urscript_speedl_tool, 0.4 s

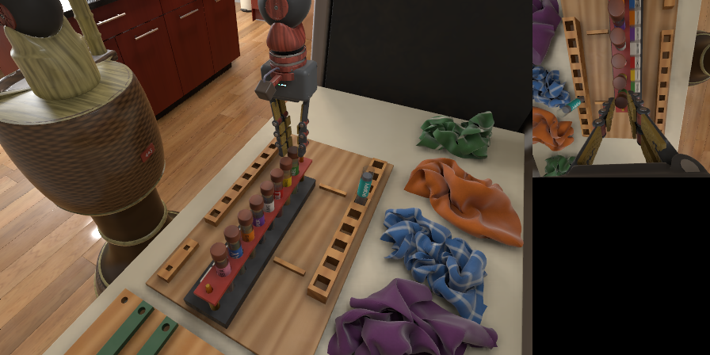R 40 421 521, 6 100 -5, -87 8 49, 24. Camera 595, -3 70 71, 100 4 0

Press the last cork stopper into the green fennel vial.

speedl(in_tool([-0.002, -0.013, -0.019, 0.00, -0.01, 0.00]), a=5)
rq_move(186)
